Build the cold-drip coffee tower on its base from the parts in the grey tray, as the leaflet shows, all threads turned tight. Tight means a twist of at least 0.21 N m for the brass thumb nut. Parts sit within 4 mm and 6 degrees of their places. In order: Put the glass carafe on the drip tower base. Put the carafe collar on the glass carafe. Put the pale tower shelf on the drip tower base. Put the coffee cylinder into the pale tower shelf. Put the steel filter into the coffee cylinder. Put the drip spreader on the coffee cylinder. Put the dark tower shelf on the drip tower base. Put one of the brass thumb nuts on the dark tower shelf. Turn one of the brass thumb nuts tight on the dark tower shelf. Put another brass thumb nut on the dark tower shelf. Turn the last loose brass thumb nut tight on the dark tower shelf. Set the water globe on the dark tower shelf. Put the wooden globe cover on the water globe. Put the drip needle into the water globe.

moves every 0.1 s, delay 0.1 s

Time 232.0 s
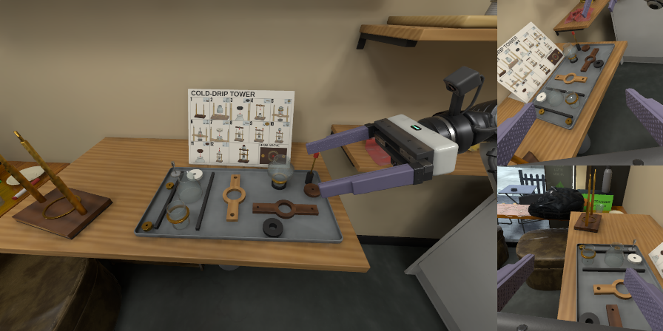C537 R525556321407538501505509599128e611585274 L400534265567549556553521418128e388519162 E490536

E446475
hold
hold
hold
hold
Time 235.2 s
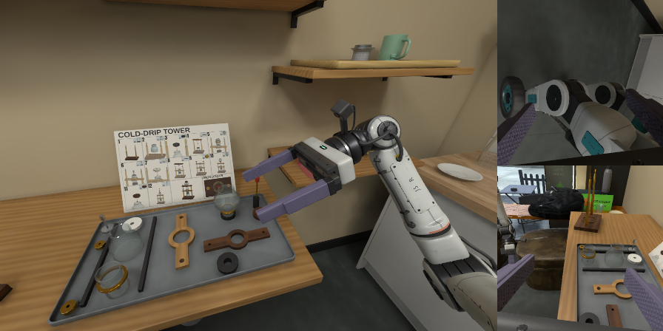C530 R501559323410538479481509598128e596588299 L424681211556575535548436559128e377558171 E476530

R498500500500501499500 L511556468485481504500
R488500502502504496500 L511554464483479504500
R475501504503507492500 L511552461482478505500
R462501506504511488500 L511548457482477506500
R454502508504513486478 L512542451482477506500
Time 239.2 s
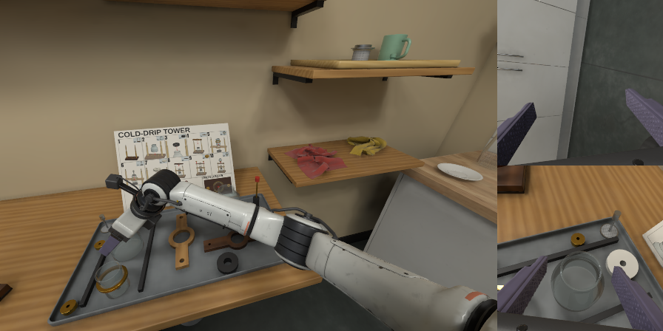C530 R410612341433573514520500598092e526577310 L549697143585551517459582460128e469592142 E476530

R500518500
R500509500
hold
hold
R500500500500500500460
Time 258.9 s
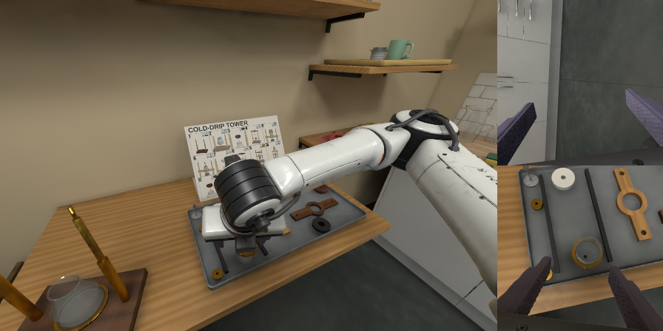C530 R499594326495589546599500511082e572531323 L549697142585551517459582460128e469592142 E476530

R547503528e558507478
R547503528500499499500e554508473
R546504528e550510470
R546505529500500500500e543510468
R546505530
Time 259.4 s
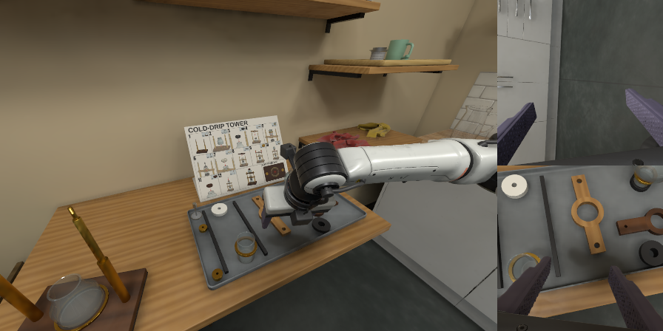C530 R522596340495589546599500512082e604536310 L549697143585551517459582459128e469593142 E476530

R546506530
R545509529
R544511529
R542512527
R533513521
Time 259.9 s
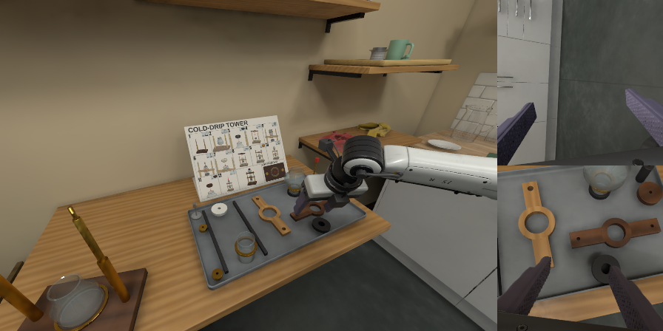C530 R547599356494589545599500512082e621541294 L549697142585551517459582460128e469592142 E476530

R522513514500500500500
R511508507
hold
hold
hold
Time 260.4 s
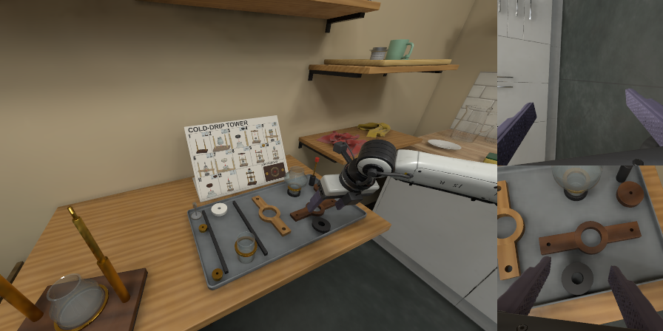C530 R560605365494589545599501512082e624543288 L549697142585551517459582460128e469592142 E476530

hold
hold
R499500501
R498500501
R499500500
hold
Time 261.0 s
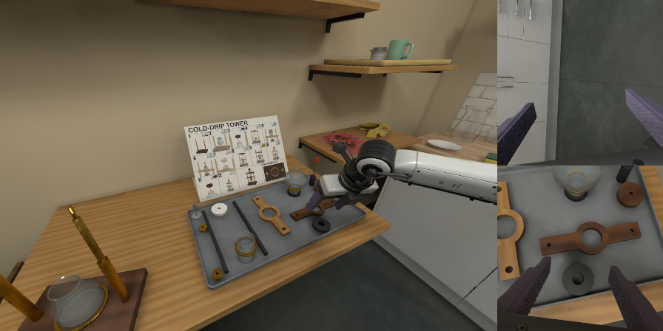C530 R560605365494589545599500512082e624543289 L549697143585551517459582460128e469592142 E476530

hold
R501511499
R502523499499500499500
R502531500
R500532500
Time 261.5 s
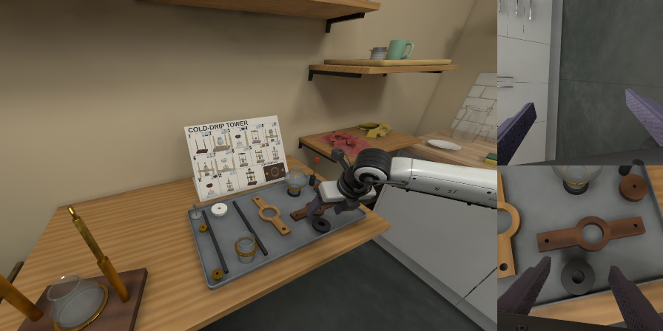C530 R560611365495589545599500512082e624543289 L549697143585551517459582460128e469592142 E476530

R500527499
R500519500
R500510500
hold
hold
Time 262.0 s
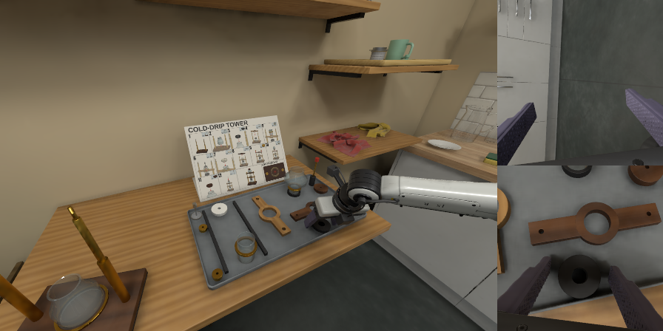C530 R560622364495589545599500512082e623545291 L549697142585551517459582460128e469592142 E476530

R500499500500500500460
R500500500500500500460
R500500500500500500460
hold
R500500500500500500460
R500500500500500500460
R500500500500500500490
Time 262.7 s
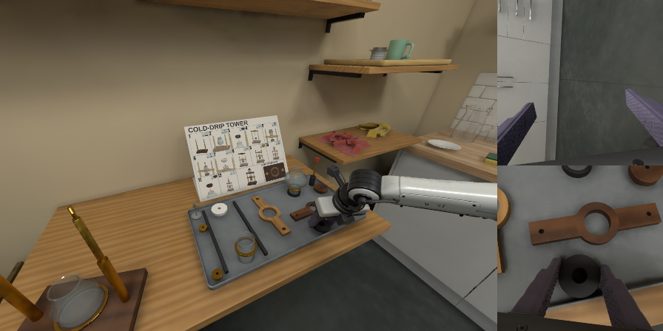C530 R560622364495589545599500512056e623545291 L549697142585551517459582460128e469592142 E476530

R500500500500500500490
R500500500500500500490
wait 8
R501500500
hold
hold
hold
R500487500
R498475500
R491470499500500500500
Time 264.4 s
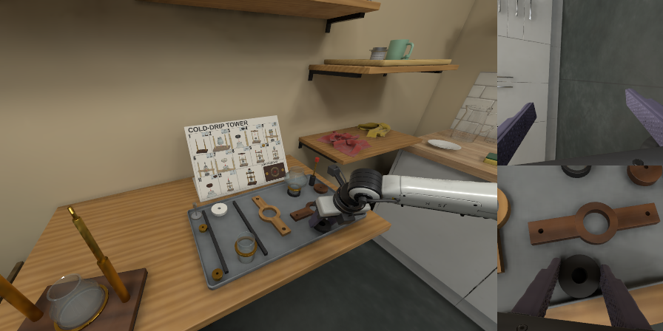C530 R561620364495589545599500512055e623545290 L549697142585551517459582459128e469592142 E476530

R482470498
R470470497500501500500e487492519
R460470496e480489526 Le500500500
R456471495500501500500e474487530
R456471495500501500500
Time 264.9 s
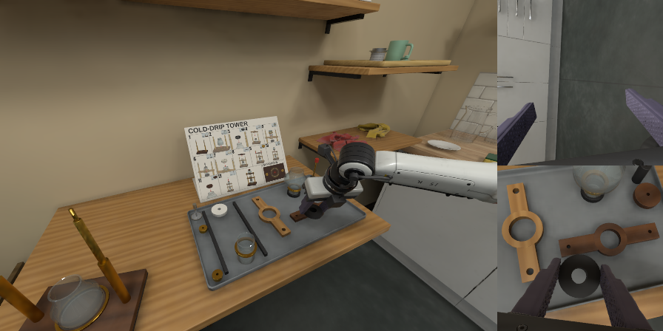C530 R548604363495589545599500511055e618542297 L549698143585550517459582460128e469593143 E476530

R456472495500501500500
R455473495500502500500
R454474494
R454474494500501500500
R454474495501501501500
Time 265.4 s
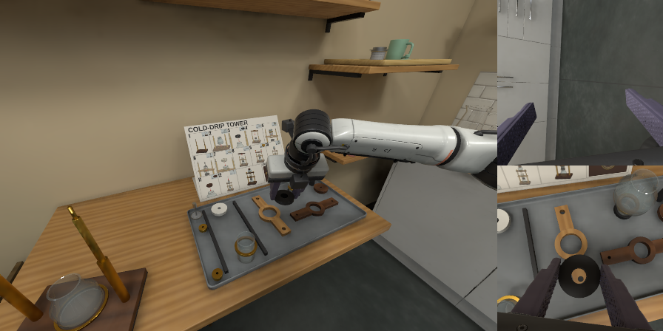C530 R524588360497589545600499508055e599533313 L549697142585550517459582460128e469592142 E476530

R453475495500501501500e456481516
R453475495500501500500
R454475494501501500500
R454476494501501501500
R455477494500501501500
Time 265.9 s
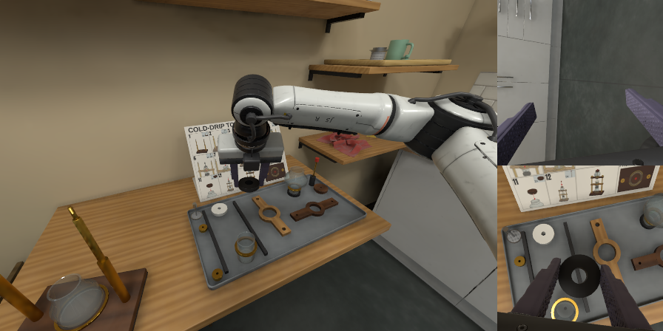C530 R501576357498589545600499506055e574524321 L549697142585550517459582460128e469593142 E476530

R461480495500501500500
R470485497
R484492498
hold
R500500500
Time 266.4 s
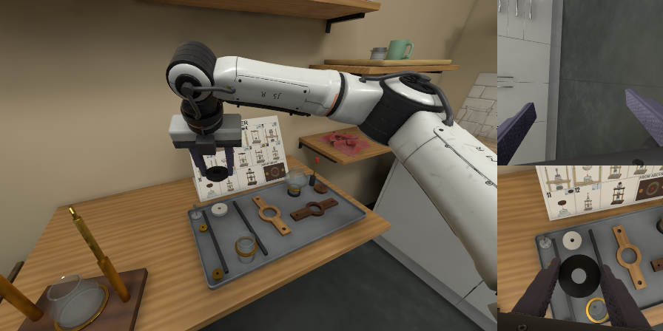C530 R480566355499589545600499504055e555518322 L550697143585550517459582460128e469592142 E476530

hold
B500500501
B500500509
R500500500 B500500523
R499500500 B500500539
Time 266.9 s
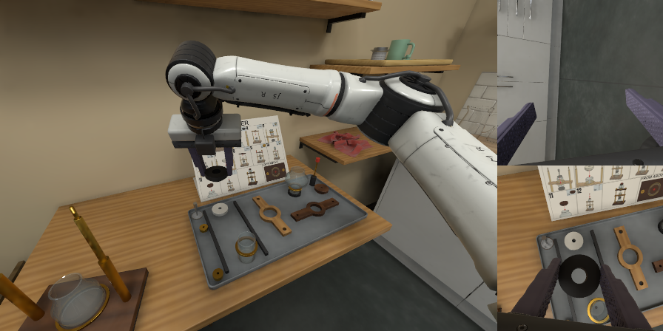C530 R480566355498589545600500504055e555518322 L549697142585551517459582459128e469592142 E476530

R498500500 B500500552
L501500501 B500500561
R499500500 B500500567
B500500569
B500500565
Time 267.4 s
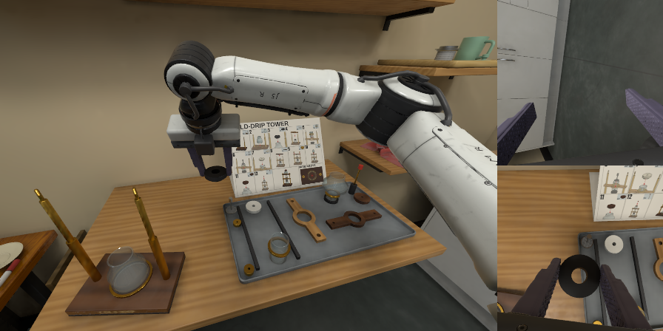C530 R480566355498589545600500504055e555518322 L550697143585550517459582459128e469593142 E476530

B500500558
B500500547
B500500533
R501500500 L499500499 B500500516
R502500500
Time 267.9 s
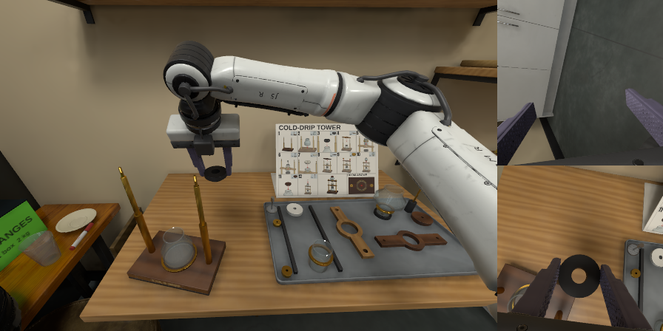C530 R480566355498589545600500504055e555518322 L550697143585551517459582460128e469592142 E476530

hold
hold
hold
R498500500
R490501500
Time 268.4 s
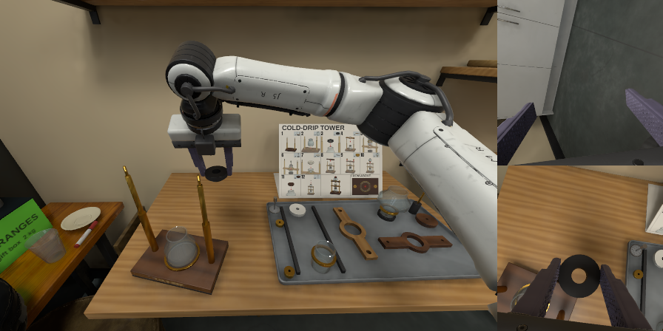C530 R480566355498589545600500504055e555518322 L549697142585551517459582459128e469592142 E476530

R479501500
R468502494500501500500
R461503486500502500500
R462507477501502500500
R468513471501502501500
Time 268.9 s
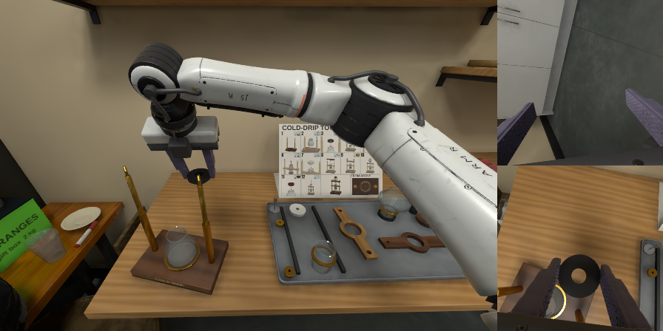C530 R469566353499589545600500503055e542518320 L549697142585551517459582459128e469592142 E476530

R478523471
R486533474
R492540481
R495541488
R498535494
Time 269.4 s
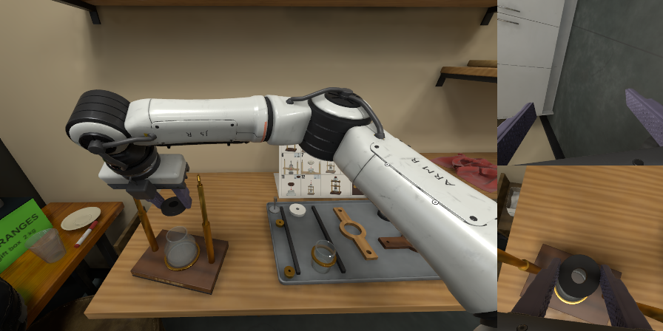C530 R456581338500589546600500501055e531524318 L549697143585551517459582460128e469592142 E476530

R500525497
R500513499
hold
hold
hold
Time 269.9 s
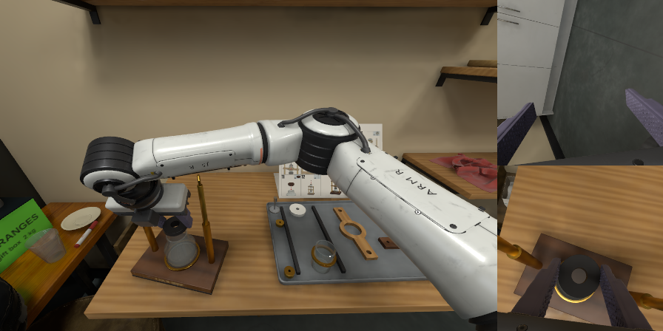C530 R455592336499589545600500501055e530529319 L549697142585551517459582460128e469592142 E476530

R500504499499500499500
R499508498
R499509499
R500508500
R500508500
R500508500
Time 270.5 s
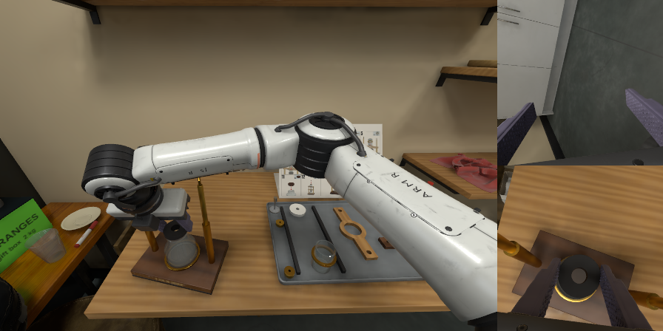C530 R455596336500589545600499501055e529531319 L549697142585551517459582460128e469592142 E476530

R500505499
hold
R500500500
hold
R500500500500500500516
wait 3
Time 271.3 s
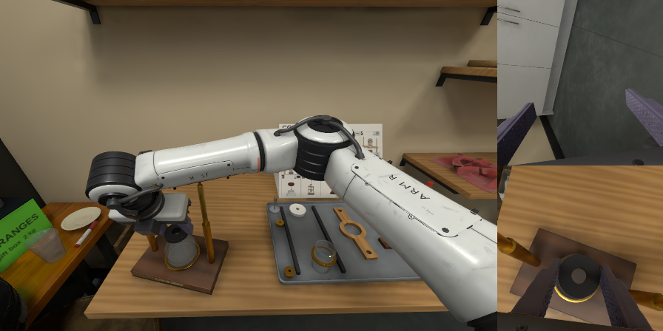C530 R455598336500589545600499501055e529532319 L549697143585551517459582460128e469592142 E476530

hold
hold
hold
hold
R500488496
R500476491
